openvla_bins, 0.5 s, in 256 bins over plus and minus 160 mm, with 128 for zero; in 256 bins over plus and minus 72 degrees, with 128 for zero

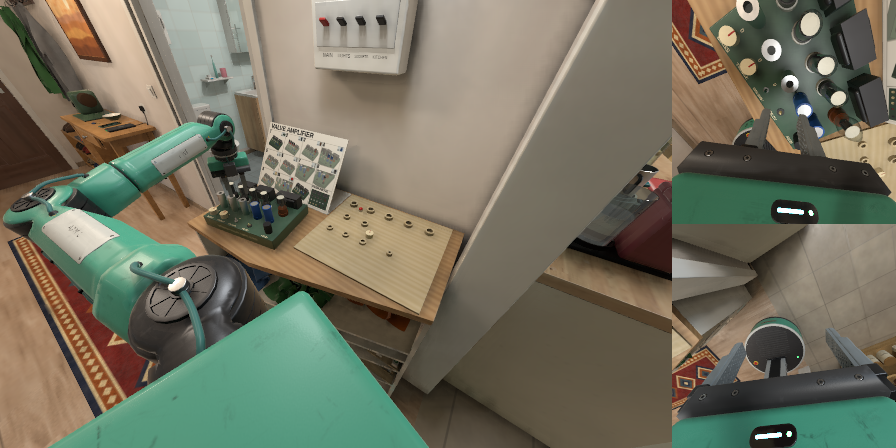R 508 195 260, 0 77 64, 62 50 -60, 110. L -326 -109 747, 0 76 65, 90 -28 32, 37. Base. Head 52 40. Camera 567, 0 -77 -64

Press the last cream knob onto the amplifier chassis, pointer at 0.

128 128 128 128 128 128 255 235 133 118 128 137 136 111 128 128 128 128 128
